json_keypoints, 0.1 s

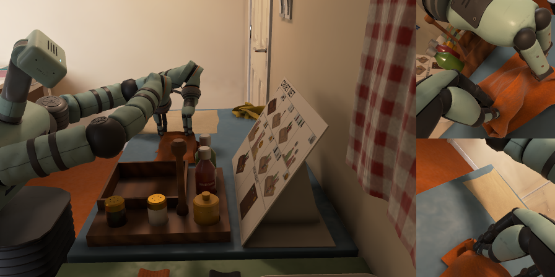R 536 201 65, 0 0 -100, 0 100 0, 0, tips 10 38 103, 18 37 103, 2 45 107. L 625 200 64, 0 0 -100, 1 100 0, 0, tips 14 -32 105, 16 -44 106, 4 -41 105. Base. Camera 693 -913 482, 0 93 -37, 100 -1 -2
{"right": {"points": [536.2, 201.2, 184.8, 535.7, 190.9, 64.9, 535.6, 210.9, 64.8], "thumb": [10.4, 38.0, 103.4], "index": [17.7, 36.6, 103.1], "middle": [2.2, 44.8, 106.8]}, "left": {"points": [625.3, 199.8, 184.1, 625.0, 210.0, 64.1, 624.9, 190.0, 64.1], "thumb": [14.4, -31.9, 104.5], "index": [16.4, -44.0, 105.7], "middle": [4.0, -41.4, 105.1]}, "base": [0.0, 0.0, 0.000]}

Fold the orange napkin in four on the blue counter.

{"right": {"points": [536.0, 214.9, 170.1, 535.8, 204.9, 50.1, 535.8, 224.9, 50.1], "thumb": [14.8, 55.8, 95.2], "index": [16.0, 29.5, 99.8], "middle": [3.7, 34.1, 101.0]}, "left": {"points": [625.4, 213.3, 169.2, 625.0, 223.7, 49.3, 624.9, 203.8, 49.2], "thumb": [14.7, -52.7, 95.8], "index": [16.4, -28.9, 98.7], "middle": [4.2, -36.1, 101.8]}, "base": [0.2, 0.0, 0.000]}
